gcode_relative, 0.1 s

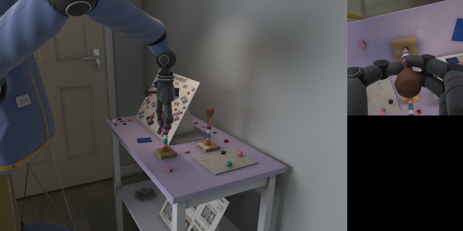R 698 -14 120, -1 0 -100, -29 96 0, 2, tips 0 -14 158, 15 9 160, -15 11 160. Base. Camera 821 -1088 508, -8 95 -30, 100 9 0

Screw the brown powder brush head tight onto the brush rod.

G91 G1 X-0.4 Y-0.4 Z0.0 A0.0 B0.2 C-9.9 S0.0
